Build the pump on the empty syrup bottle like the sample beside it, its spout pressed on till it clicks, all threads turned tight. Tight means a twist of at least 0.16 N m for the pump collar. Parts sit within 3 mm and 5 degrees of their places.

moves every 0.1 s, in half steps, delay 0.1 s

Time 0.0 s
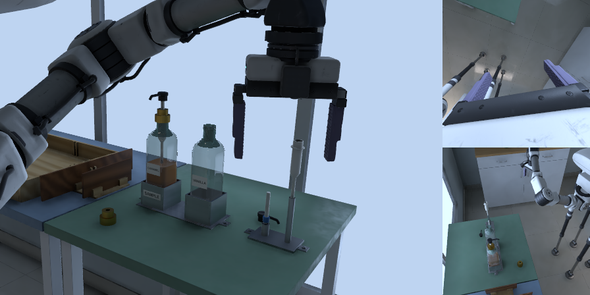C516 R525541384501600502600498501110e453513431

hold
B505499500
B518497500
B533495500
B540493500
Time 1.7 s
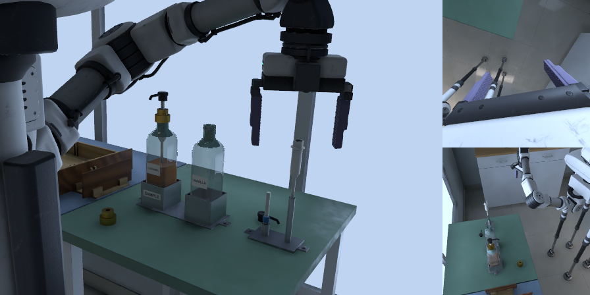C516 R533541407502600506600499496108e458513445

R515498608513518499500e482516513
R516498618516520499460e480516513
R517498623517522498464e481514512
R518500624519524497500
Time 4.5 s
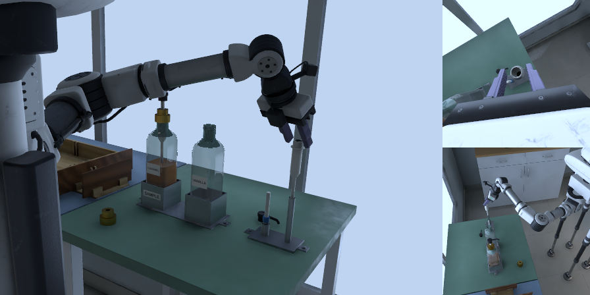C516 R549561478542581540569500427042e436537456

R500500500500500500468
hold
hold
hold
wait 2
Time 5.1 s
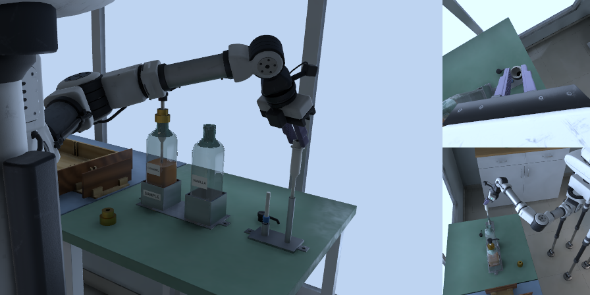C516 R549561478542581540569500427022e436537456

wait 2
R500484500
R500464500
R500438500
R500420500
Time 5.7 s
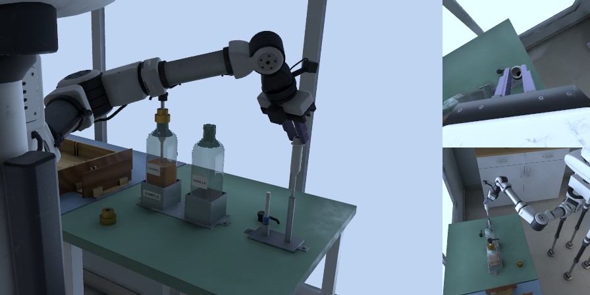C516 R549556478542581540569500427022e437534456

R499402499
R499394499
R499390499500498500500
R493394504500494500500e525448480
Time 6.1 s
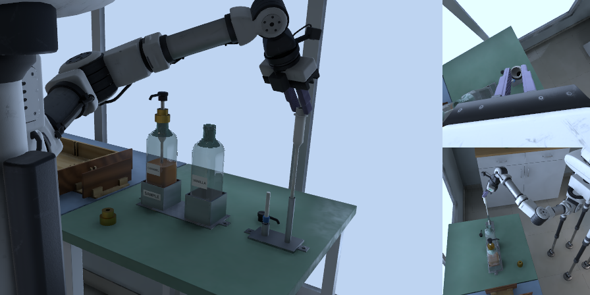C516 R549537478542581540569500427022e441523453

R471406518500486500500
R445420534500480500500
R424430547501480499500
R418436550501484499500
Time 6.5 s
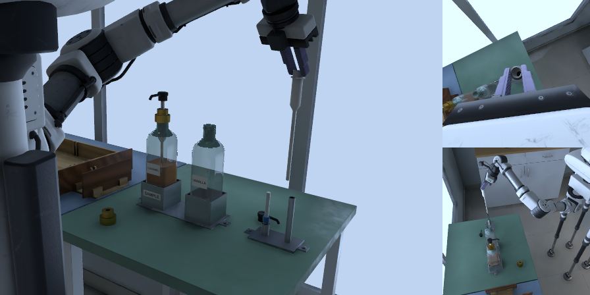C516 R539517484537581545577500436022e439514449

R414442551500488500500
R416444550499490501500
R414446551500490500500
R414448551500490500500
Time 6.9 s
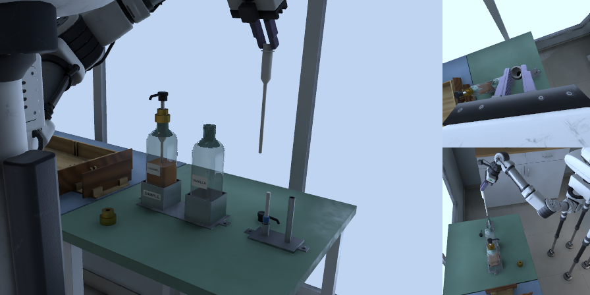C516 R525507493534582547581500441022e431509447

R413450553500488500500
R414452554501486501500e476484489
R418462550501484501500
R429476543500482500500
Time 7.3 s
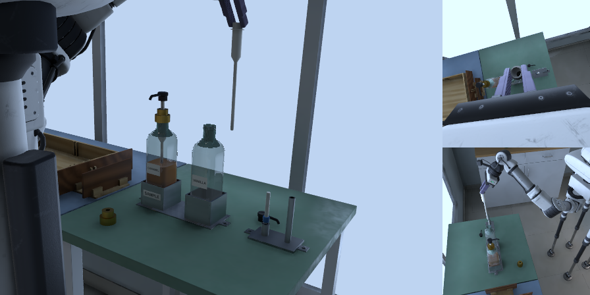C516 R507497504530581550585500448022e425506445

R449490530500484500500
R472502517500486500500
R491506508501492501500
hold
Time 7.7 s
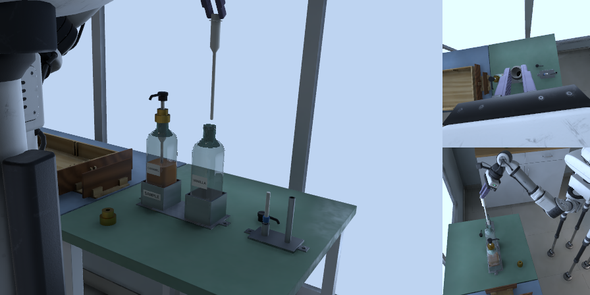C516 R498496509525581552590500457022e423505444

hold
hold
R499518499
R499540499
R499570501
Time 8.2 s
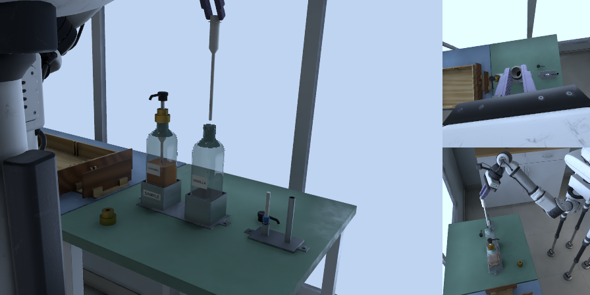C516 R498498509524581553591501458022e421507445

R500590500
R500606500
R500614500
R500614500e462570518
